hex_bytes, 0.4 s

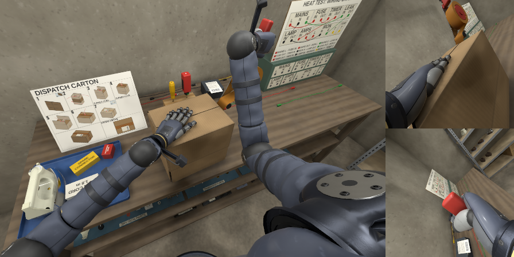R 219 217 648, -5 14 99, 98 22 2, 0, tips 17 59 99, 20 34 74, 4 33 74, -8 25 71, -19 27 72. L -46 508 421, 20 88 44, -35 48 -81, 31, tips 58 -103 74, 26 -145 96, 4 -154 101, -18 -145 97, -40 -123 85. Base. Head -28 48. Camera 692, 0 74 67, 100 0 0

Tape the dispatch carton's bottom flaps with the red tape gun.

8E66247237EF8D5635FFF800800800800800800800800800800800800800800800800800800800800800A767EC80480180B7DC7CF8038067FF80080080080D7FD7FC800800800800800
